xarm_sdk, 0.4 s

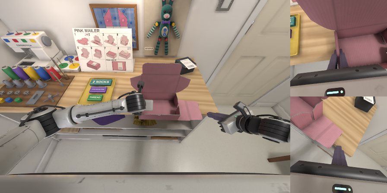R 423 -361 30, 62 15 -77, 43 -88 17, 0. L 475 28 31, 50 -1 -87, -3 -100 0, 9. Base. Head 0 52. Camera 145 0 551, 61 0 -79, 0 -100 0
right.set_servo_cartesian([422.6, -360.8, 30.5, 167.4, -37.5, 33.8])
right.set_gripper_position(0)
left.set_servo_cartesian([475.3, 28.5, 30.8, 179.9, -29.8, -1.5])
left.set_gripper_position(59)
base.move(0.0, 0.0, 0.0)
head.move(0.0, 52.1)

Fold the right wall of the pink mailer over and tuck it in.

right.set_servo_cartesian([416.7, -335.3, -15.2, 158.2, -42.4, 38.8])
left.set_servo_cartesian([475.2, 28.5, 31.0, 179.9, -29.9, -1.4])
left.set_gripper_position(0)
base.move(-0.1, 0.0, 0.0)
